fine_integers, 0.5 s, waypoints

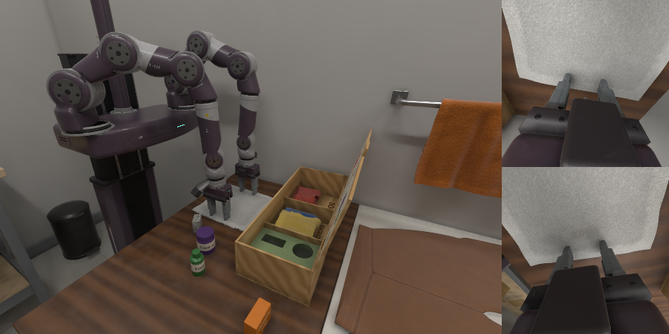R 329 39 20, 2 2 -100, 100 1 2, 53. L 331 241 20, 3 1 -100, -100 2 -3, 53. Base. Camera 793 -530 532, -46 79 -41, 87 50 -1
32892,3873,1961,22088,22321,434,5264,33120,24051,1976,-21795,22209,-210,5285,0,0,0

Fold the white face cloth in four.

32882,3831,1623,22089,22322,412,4961,33117,24034,1623,-21809,22229,-196,5095,-4,13,-3
